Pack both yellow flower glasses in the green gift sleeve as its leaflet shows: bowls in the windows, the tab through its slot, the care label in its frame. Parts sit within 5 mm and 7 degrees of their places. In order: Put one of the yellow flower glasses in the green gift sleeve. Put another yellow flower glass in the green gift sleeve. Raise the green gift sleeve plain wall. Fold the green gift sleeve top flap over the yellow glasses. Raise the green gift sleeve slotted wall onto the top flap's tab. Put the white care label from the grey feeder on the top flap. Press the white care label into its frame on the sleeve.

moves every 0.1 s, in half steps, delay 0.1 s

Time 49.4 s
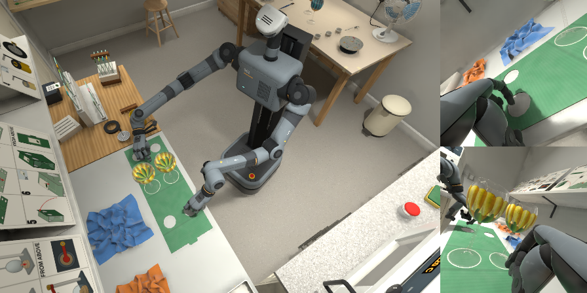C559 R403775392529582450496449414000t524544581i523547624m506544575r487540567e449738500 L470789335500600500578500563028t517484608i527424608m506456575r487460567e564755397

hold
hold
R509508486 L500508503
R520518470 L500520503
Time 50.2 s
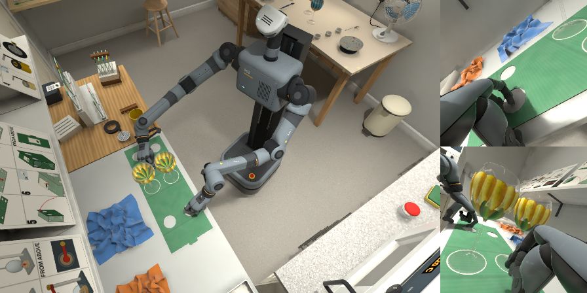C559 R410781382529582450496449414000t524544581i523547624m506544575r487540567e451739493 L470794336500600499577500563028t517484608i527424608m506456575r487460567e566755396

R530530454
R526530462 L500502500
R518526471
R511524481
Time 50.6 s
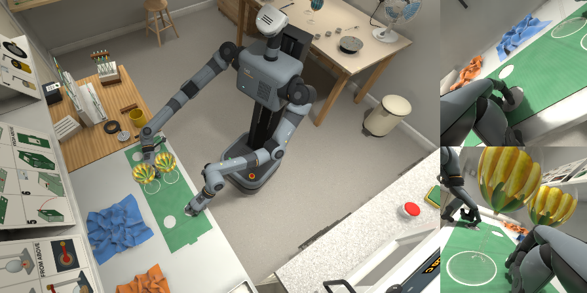C559 R416788373529582450496449414000t524544581i523547624m506544575r487540567e455740484 L470796336500600500577500563028t517484608i527424608m506456575r487460567e566755396

R506520491
R503518498
hold
R501510502
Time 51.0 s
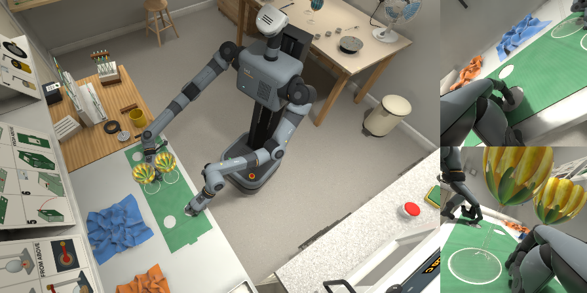C559 R417791371529581450496449414000t524544581i524547624m506544575r487540567e457739479 L470796336500600500577500563028t517484608i527424608m506456575r487460567e566755396

R500510500i500499500
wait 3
Lt499500501
Ri500498499 L499504498
L498506497
Ri500497499 Lt500501500
Ri500495498
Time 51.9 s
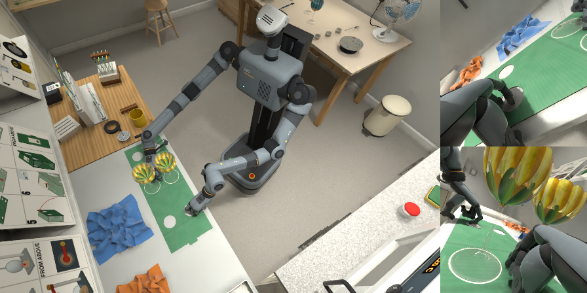C559 R417791371529581450496448414000t524544580i524549624m506544575r487540567e457739479 L470796336500600499577500563027t517484608i527424608m506456575r487460567e566755396

Ri500497499
Ri500497499
Ri500496499 Lt500495500i500505500
Ri500497499
Li500505500
Lt500497500i500504500
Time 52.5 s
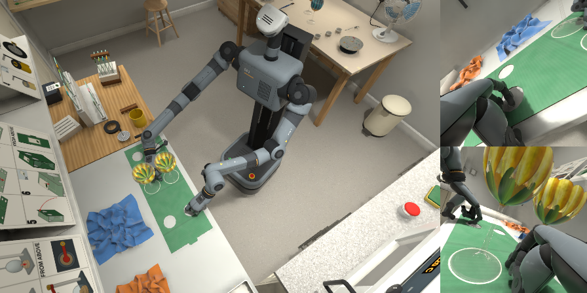C559 R417791371529581450496448414000t524544580i524548624m506544575r487540567e457739479 L470796336500600500577500563023t517482607i526427608m506456575r487460567e566755396

Li500504500
Lt500497500i500504500
Ri500496499 Lt500497500i500504500
Lt500496501i500504501
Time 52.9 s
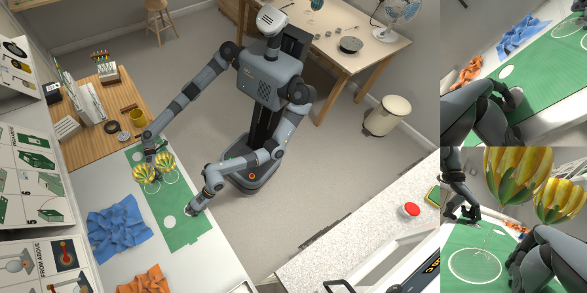C559 R417791371529581450496449414000t524544580i524548624m506544575r487540567e457739479 L470796336500600500577500563017t517478607i526433608m506456575r487460567e566755396

Lt500496501i500504501
Lt500496500i500499500
Ri500496498 Lt500496500i500499500
Lt500497500
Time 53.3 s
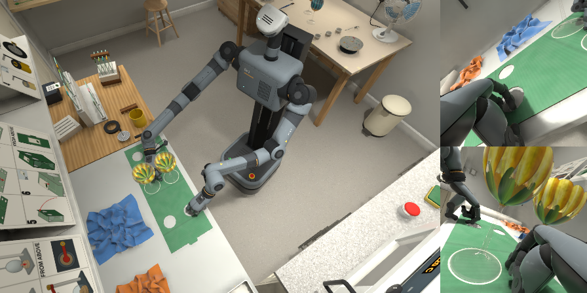C559 R417791371529581449496448414000t524544580i523547624m506544575r487540567e457739479 L470796335500600499577501563012t517474608i526435609m506456575r487460567e566755396

Ri500495498 Lt500497500
Lt500499500
Ri499494498 Lt500498499i500504498m500500499r500500499
Lm500500498r500500498
Ri500495498 Li500504499r500500497
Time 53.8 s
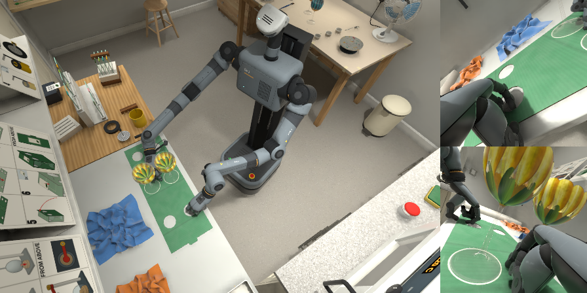C559 R417791371529581449496448414000t524544580i523547624m506544575r487540567e457739479 L470796336500600499577501563009t517472607i526435608m506456574r487459566e566755396

Ri500496498 Lm500500498
hold
Ri500497499 Lr500500499
Ri500498499
Ri500497499 L500498500
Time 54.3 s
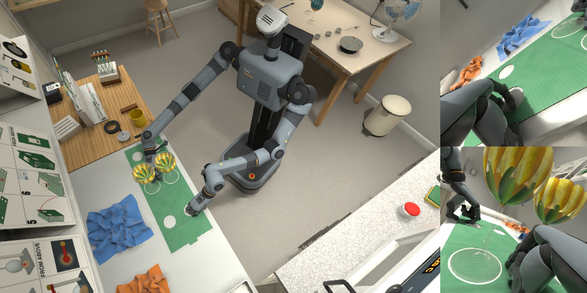C559 R417791371529581450496449414000t523543581i523547624m506544575r487540567e457739479 L470796335500600499577501563010t517472607i526436609m506456572r487459563e566755396

L498482501496500495500
L497464502492500493500t501496499i500504498m500500499
L495450506490500493500i500505498r500500499
L493444510487500493500t501495499m500500498
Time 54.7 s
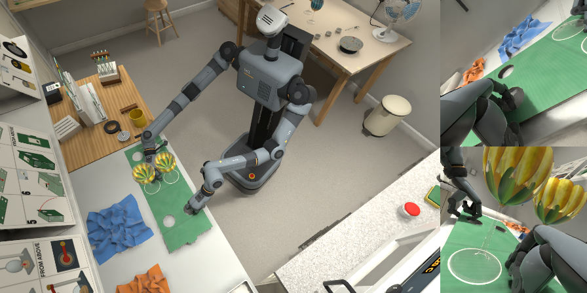C559 R417791371529581450496449414000t524544581i523547624m506544575r487540567e457739479 L470789336504600495577501563009t517471607i526435609m506456571r487459563e565755396

L488442514487500493500t501494498i500506497
L486444518488500491500i500507497r500499499e489488489
L484446522488500491500t501493497i499508496m500500499e491482482
L481450525487500493500m500500499r500500499e490480480
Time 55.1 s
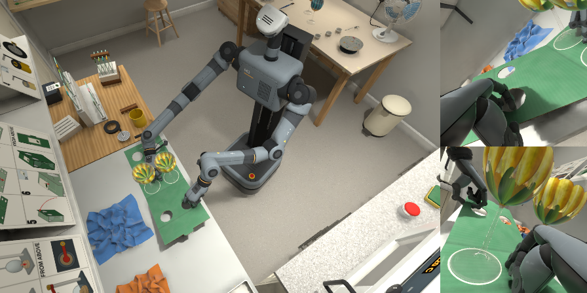C559 R417791371529581450496449414000t524544581i523547624m506544575r487540567e457739479 L468777339510598485577502564009t517471607i526435609m506456569r487459562e563752393

L479450529487502493500t501492497i499509496m500500498r500500499
L476454531488502491500
L476458534488500491500t502491497i499510495r500500499
L476462534488500491500t502490496i499511494m500500499r500500499e476478495
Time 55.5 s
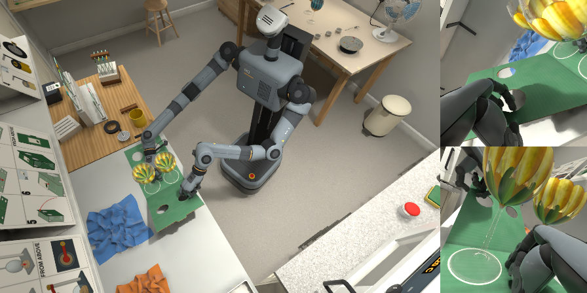C559 R417791371529581450496449414000t524544581i523547624m506544575r487540567e457739479 L464766345515596475577504563009t517471607i526436610m506456568r487459561e559749392

L478472530491502492500e480480493
L487488515t502488496i499512494m500499499r500499498e490490497
L499506496503500500500t501490496i499509496m500499499
L513524477508500504500t501494498i500505499m500500499
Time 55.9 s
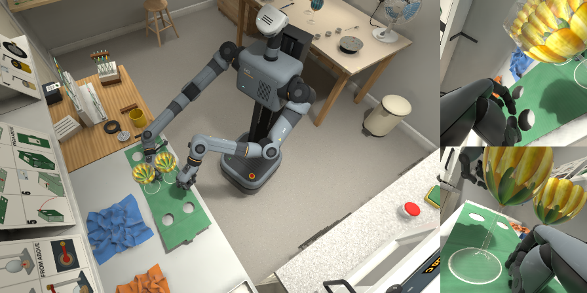C559 R417791371529581450496449414000t524544581i523547624m506544575r487540567e457739479 L461762349518594471578504562000t518461604i525446604m506456567r487458559e556746391

L522540463512500509500t499506504i500498505m500501509r500502508
L518534468510500507500t499503504i500499505m500501509
L509518486505500504500t499500503i500501503
Lt500496501i500504501
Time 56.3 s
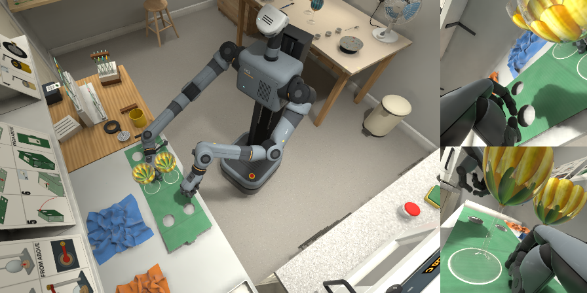C559 R417791371529581450496449414000t524544581i523547624m506544575r487540567e457739479 L465769344514596478578503563000t518463607i525446609m506457574r487460566e560748391

Lt500495500i500503500
Lt501497498i500503498
R499502498500500500500 Lt501491495i499509494m500500497r500500498
Lt502486492i499514490r500500497
Lt503485492m500500497r500500497
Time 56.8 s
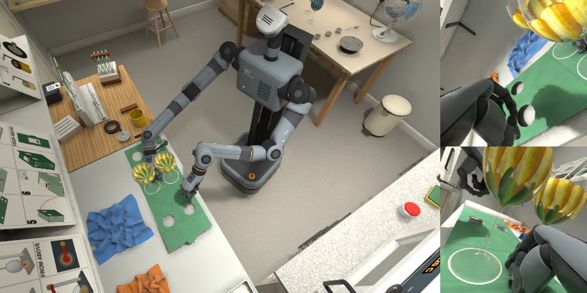C559 R417791371529581450496448414000t524544581i523547624m506544575r487540567e457739479 L465769344514596478578503563000t517460607i524449609m506456574r487460566e561749391

Lt503487492m500500497r500500497
Li499511492m500500497r500500497
Lt503491494i499509493m500500497r500500497
Lt503496497i500504496m500500497r500500497
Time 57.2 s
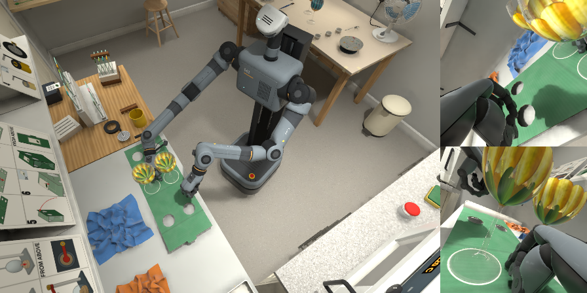C559 R417791371529581449496448414000t524544581i523546624m506544575r487540567e457739479 L465769344514596478578503563000t515458606i524451608m506456569r487460561e561749391

Ri500498499 Lt502500499i500500499m500500497r500500497
Lt501501500i500498502
Lt500508507i501487512m500500501r500499500
Ri500499500 Lt497525516i503465519m500500504r500500503
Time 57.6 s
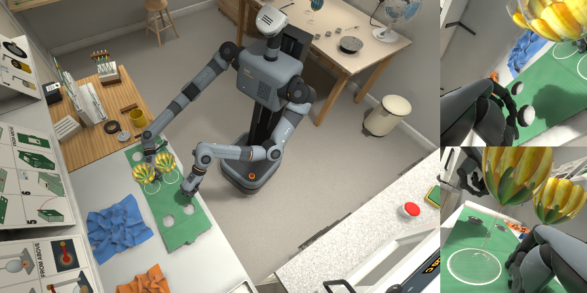C559 R417791371529581449496448414000t523543581i523546623m506544575r487540567e457739479 L465769344514596478578503563000t516460606i524450608m506456566r487460558e561749391

Lt499544516i504451512m500500506r500500505
Lt501545507i504459501m500500506r500501506
Lt503528500i502479497m500500505r500500506
hold
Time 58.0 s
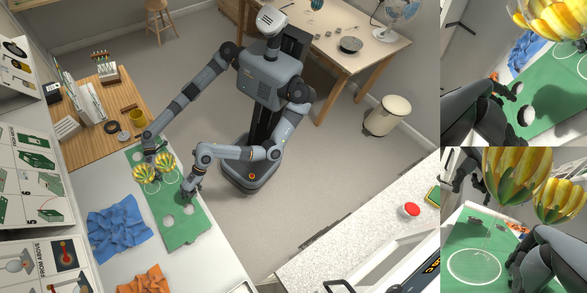C559 R417791371529581449496448414000t524544581i523547624m506544575r487540567e457739479 L465769344514596478578503563063t515506623i529397624m506456573r487460564e561749391

Lt501505499
hold
Ri500499500 Lt500501500
L508500494501502502500t500495502i499505502
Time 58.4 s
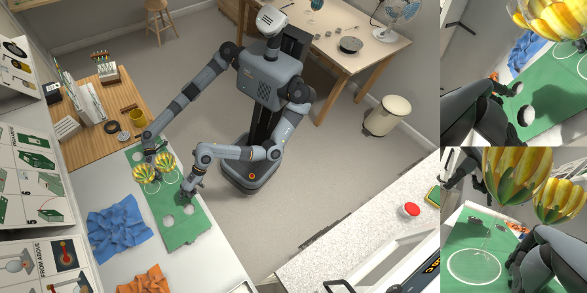C559 R417791371529581449496448415000t524544580i523547624m506544575r487540567e457739479 L465769344514596478578503563072t517514621i529394623m506456575r487460567e561749391

L522502483502506506500t500489502i499512502
L540504467504512515500t500488501i499511501
L559504449506516521500t500488501i499511500
L575506440508520524500i499510499
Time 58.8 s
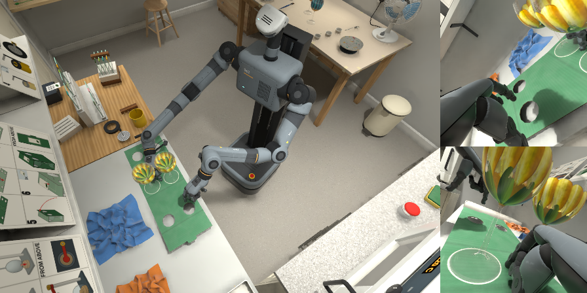C559 R417791371529581449495448415000t524544581i523547624m506544575r487540567e457739479 L471769339505598479581508558056t517503623i528406625m506456575r487460567e567751390

L580506436508522527500i499511500
L581506435508524527500t500497498i499511500
L581506435508524527500t500492499i499512500
L575506437506522528500t500490500i499505500
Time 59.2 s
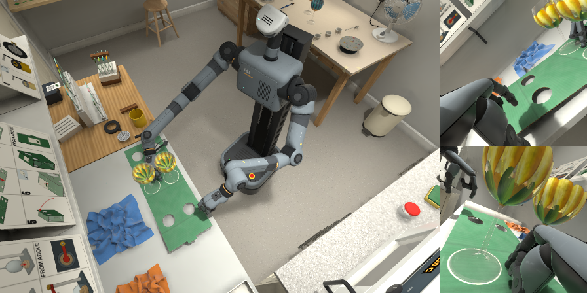C559 R417791371529581449496448414000t524544581i523547624m506544575r487540567e457739479 L487771325484598486587521545040t517495624i527420625m506456575r487460567e586755388

L566508445503520528500t500489500i500504500
L550512459499520528500t500496500i500501500
L532518473492518529500t500497500i499508499m500500499r500500499
L518520484488516530500t500501500i500501500
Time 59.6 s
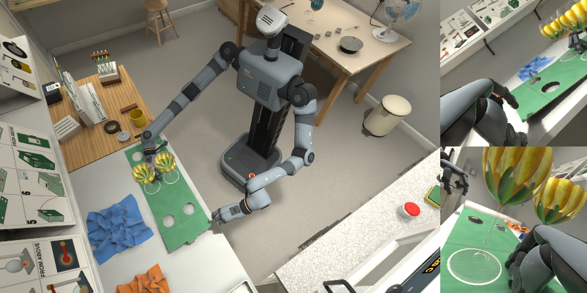C559 R417791371529581449496448414000t524544581i523547624m506544575r487540567e457739479 L499773315461592491586539531027t517485624i526426625m506456575r487460567e600754387

L508522491485514529500t500496500
L500522497485514529500t501492499i500505499
L497524500483512528500t501484497i499515496m500500497r500500497
L499524498482512529500t500499500i500499500m500500501r500500501
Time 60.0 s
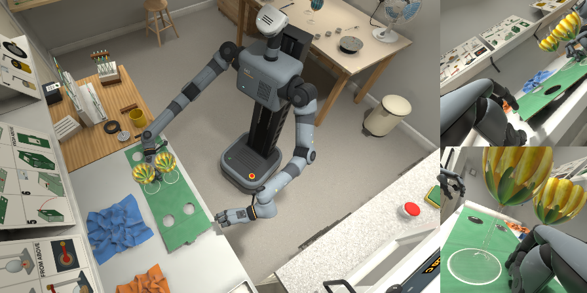C559 R417791371529581449496448414000t524544581i523547624m506544575r487540567e457739479 L500777313441580486578560517019t517479623i526431624m506456574r487460566e603756390

Ri500500499 L499524498482512529500i501492502r500500501
L496524498482512529500i501490502
L496524498482514529500
Ri500501500 L497520500482512526500
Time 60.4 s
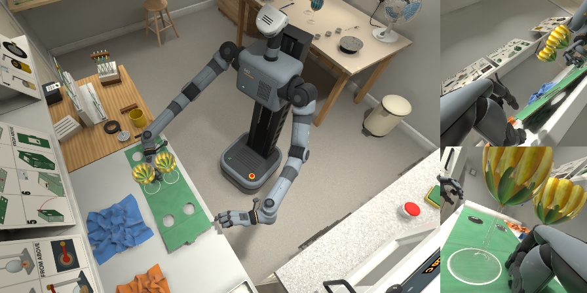C559 R417791371529581449496448414000t523543581i523547624m506544575r487540567e457739479 L499782313422560482561579500022t517480624i526427625m506456575r487460566e595760394

L497516500486508521500
Ri500502500 L497512500491506514500
hold
hold
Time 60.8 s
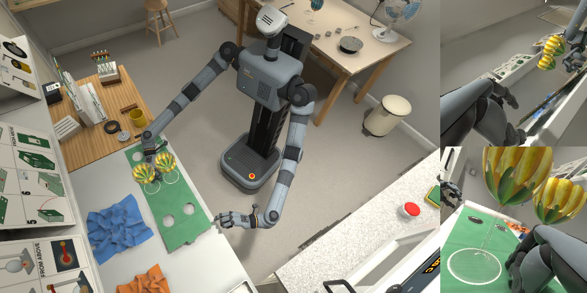C559 R417791371529581449496448414000t523543581i523547624m506544575r487540567e457739479 L498784313415550482552585491022t517480624i526427625m506456575r487460566e589759393

hold
Ri500502501
Ri500503501
Ri500502500
Ri500501500 L500500500
hold
Ri500502500 L500500500
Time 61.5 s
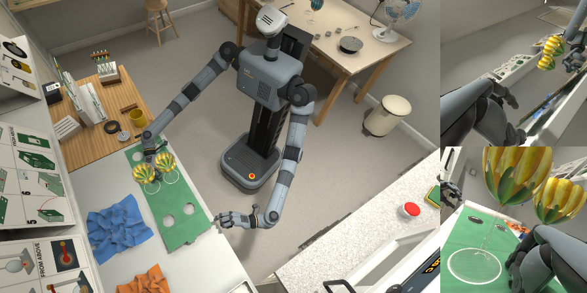C559 R417791371529581449496448414000t523543581i523547624m506544575r487540567e457739479 L498784313415550482552585491022t517480624i526427625m506456575r487460566e589759392

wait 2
Ri500503500 L488502497
L472502493
L461502492
Ri500503501 L457504490
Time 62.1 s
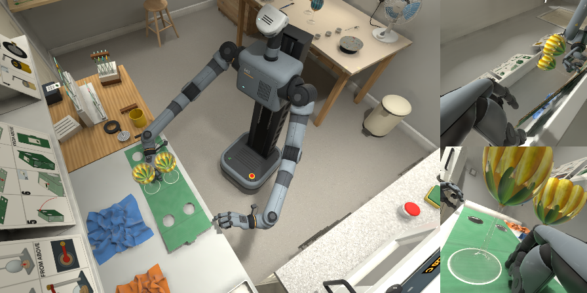C559 R417791371529581450496448414000t523543581i523547624m506544575r487540567e457739479 L494784312415550482552585491022t517480624i526427625m506456575r487460566e585757390

Ri500504501 L456502488
L457502487
L463504491
L471502495
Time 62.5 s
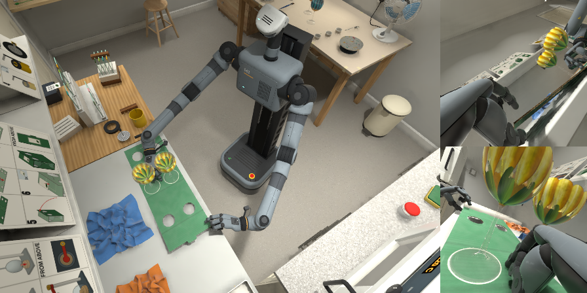C559 R417791371529581450496448414000t524544581i524548624m506544575r487540567e457739479 L486784310415550482552585491022t517480624i526427625m506456575r487460566e578752387

Ri500504501 L485502497
hold
Ri500505501
hold
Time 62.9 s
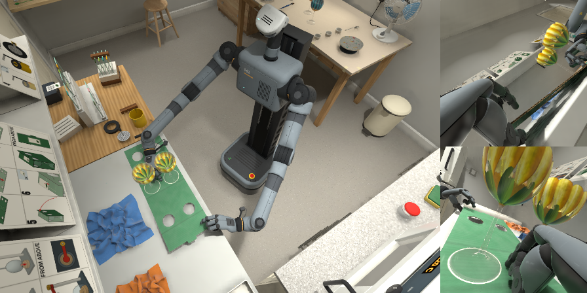C559 R417791371529581450496448414000t524544581i524548624m506544575r487540567e457739479 L482785310415550482552585491022t517480624i526427625m506456575r487460566e574749384

hold
R500506500
R502510499
Ri500505501
hold
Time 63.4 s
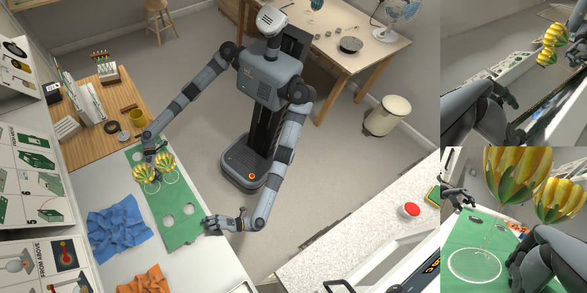C559 R417791371529581449496448415000t524544581i524549624m506544575r487540567e457739478 L482784310415550482552585491022t517480624i526427625m506456575r487460566e575749384

hold
Lt500494500i500505500
hold
Lt500495500i500505500
Lt500496500i500505500
Lt500496500i500505500
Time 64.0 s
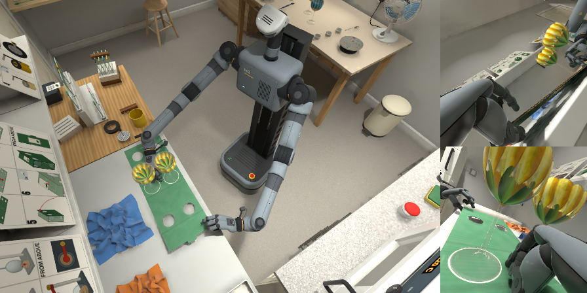C559 R417791371529581449496448415000t524544581i524549624m506544575r487540567e457739478 L482785310415550482552585491014t517474624i525432625m506456575r487460566e575749384

Ri500505501 Li500505500
Lt500496500i500505500
Lt500496500i500505500
Lt500496500i500505500
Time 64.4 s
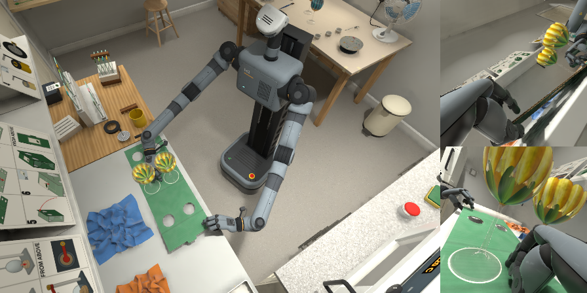C559 R417791371529581449496448415000t524544581i524549624m506544575r487540567e457739478 L482785310415550482552585491006t517470624i525438625m506456575r487460566e575749384

Ri500506501 Lt500496500i500505500
Lt500496500i500505500
Lt500499500i500503500
Lt500491497i499510496m500500498r500500499
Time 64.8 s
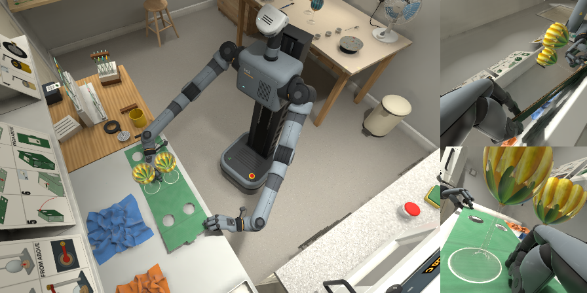C559 R417791371529581449496448415000t524544581i524549624m506544575r487540567e457739478 L482784310415550482552585491001t517467624i524443625m506456575r487460566e575749384

Lt502481493i499519491m500500497r500500497
Lt503474489i498525486m500500497
L499502498t503478491m500500497r500500497
Li498524487m500500497r500500497
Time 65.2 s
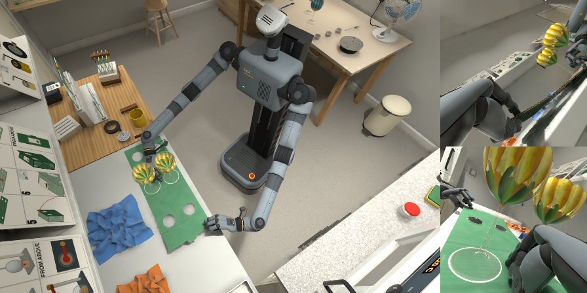C559 R417791371529581449496448415000t524544581i524550625m506544575r487540567e457739478 L482784310415550482552585491000t517461622i524446624m506456572r487460564e574749384

Lm500500497r500500497
Li498524487m500500497r500500497
hold
Lm500500497r500499497
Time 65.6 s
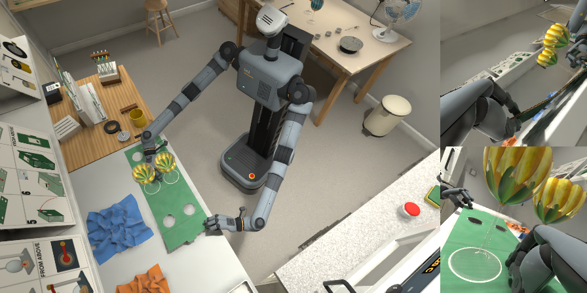C559 R417791371529581449496448415000t524544581i524550625m506544575r487540567e457739478 L482784310415549482551585491000t517461622i524446624m506456568r487460560e574749384

L499492498499500496500
Ri500504501 L497476500498504491500m500500497
L495460504497508487500r500499499
L490446507498510484500
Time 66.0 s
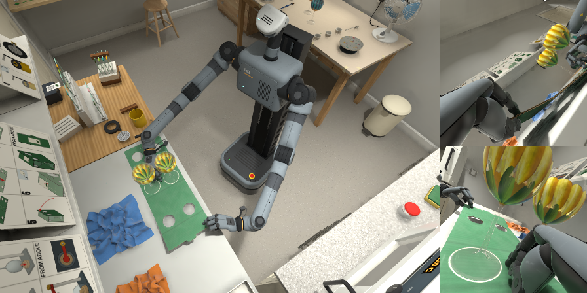C559 R417791371529581449496448415000t524544580i524550625m506544575r487540567e457739478 L482782310416551483553584490000t517461622i524446624m506456565r487459557e576750385

L489440511498510481500m500499499r500499499
L485440514497512480500e527490482
L485442517497514480500
Ri500503500 L485442519499514478500
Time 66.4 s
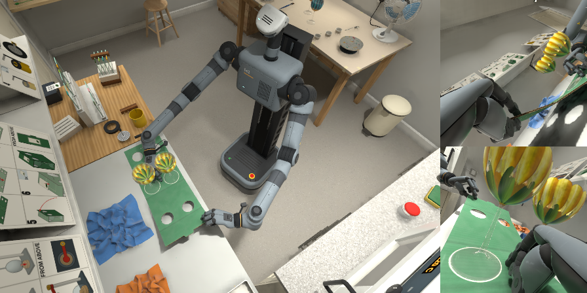C559 R417791371529581449496448415000t524544580i524550625m506544575r487540567e457739478 L480768313422562489563576483000t517460622i524446624m506455564r486458556e582750383

L481444522497516477500
L478446524497516477500
L476446528496516475500
L473450531495518474500
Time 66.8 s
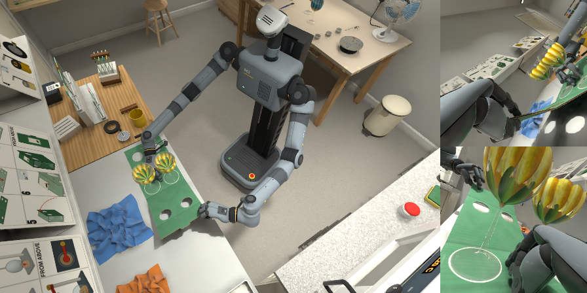C559 R417791371529581449496448415000t524544580i524549625m506544575r487540567e457739478 L476756318432573496571565475000t516460622i524447624m506455564r486457556e582743377

L471454535497518472500
L468458537498520471500
L466462541497520470500
L463470544496522468500
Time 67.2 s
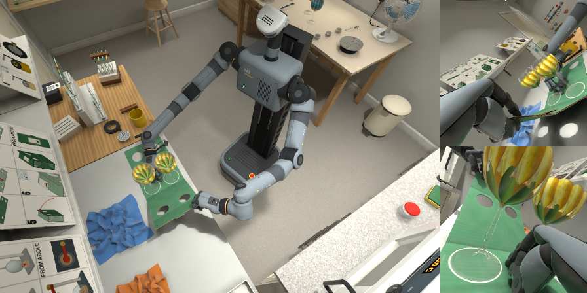C559 R418791370529581449496448415000t524544580i524549624m506544575r487540567e457739478 L472747324445583501578552464000t515461622i524449623m506455564r486457556e578736373

R498508501 L460478546496524468500t506480491i498520489
L458486547497522470500
L460494543497522470500
L462502542496524468500
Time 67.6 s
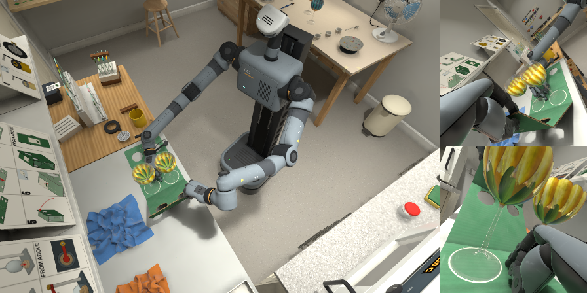C559 R417791371529581449496448415000t524544580i524549625m506544575r487540567e457739478 L466741334465594505581532450000t515460621i524450623m506455564r486457556e567724370

L467506536497520472500
R502508499 L475508527497516477500
Ri500502500 L485510517499512486500t506483493i498522487
Ri500502500 L489508509500506493500
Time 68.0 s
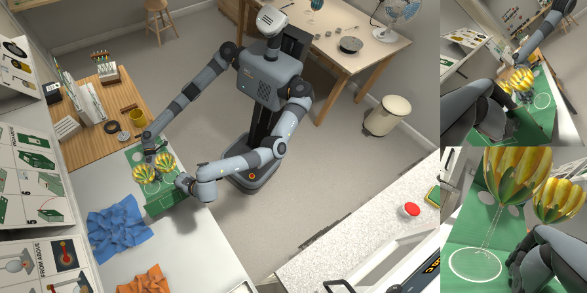C559 R417791371529581449496448415000t524544580i524550625m506544575r487540567e457739478 L461741341486599505578514438000t515458621i524448624m506455564r486457556e553712373

Ri500502500
Ri500502500
Ri500502500
Ri500502500 L494506505t504491497i499512494
